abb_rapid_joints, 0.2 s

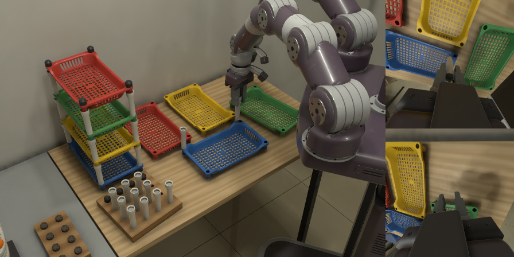R joints 40 54 31 73 51 23 -68, 450 -425 91, 28 16 -95, -29 -92 -25, 25. L joints -50 60 18 62 -1 41 24, 383 -199 145, 0 1 -100, -45 -89 -1, 22. Torso joints 828. Base. Camera 92 994 1037, 28 -71 -64, -94 -35 -2
T_ROB_R: MoveAbsJ [39.7,54.0,31.4,72.8,51.3,23.0,-68.5], vmax, fine, tool0;
T_ROB_R: g_MoveTo 25.4;
T_ROB_L: MoveAbsJ [-50.4,59.5,18.0,61.9,-0.5,40.6,23.7], vmax, fine, tool0;
T_ROB_L: g_MoveTo 21.7;
Set_torso [827.9];
Set_base [0.0,0.0,0.0];

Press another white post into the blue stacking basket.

T_ROB_L: MoveAbsJ [-52.1,62.9,16.4,58.3,-0.1,42.0,25.0], vmax, fine, tool0;
T_ROB_L: g_MoveTo 0.0;
Set_base [0.1,0.1,0.0];
